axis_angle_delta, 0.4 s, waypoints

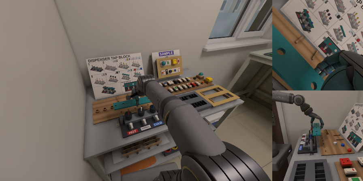R 450 59 119, -1 -1 -100, 99 12 -1, 45, tips 13 8 105, 18 65 105, 3 65 106. Camera 24 142 537, 77 -15 -62, -20 -98 0

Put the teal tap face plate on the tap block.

position: -3.8 -2.1 0.0; rotation: 0.51 -0.62 0.60 1.1; gripper: 3.0; thumb: 0.1 1.7 -0.2; index: 0.0 -1.1 -0.2; middle: 0.0 -0.7 -0.1
